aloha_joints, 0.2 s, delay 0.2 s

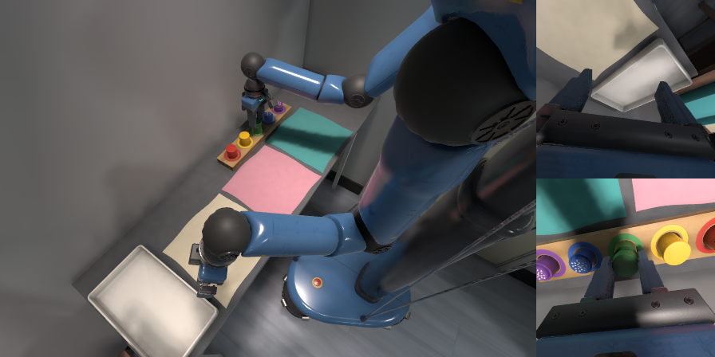R joints -17 24 75 0 -100 17, 561 -69 76, 0 0 -100, 0 100 0, 37. L joints 47 -12 133 4 -103 -12, 311 444 158, 27 19 -95, -56 83 0, 94. Torso joints 713. Base. Camera 107 490 748, 33 -46 -83, -82 -58 -1
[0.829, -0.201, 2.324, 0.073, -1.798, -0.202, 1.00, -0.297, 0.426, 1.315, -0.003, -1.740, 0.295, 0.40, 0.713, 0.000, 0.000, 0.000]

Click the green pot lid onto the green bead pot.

[0.829, -0.201, 2.324, 0.073, -1.798, -0.203, 1.00, -0.298, 0.423, 1.297, -0.004, -1.720, 0.296, 0.32, 0.713, 0.000, 0.000, 0.000]
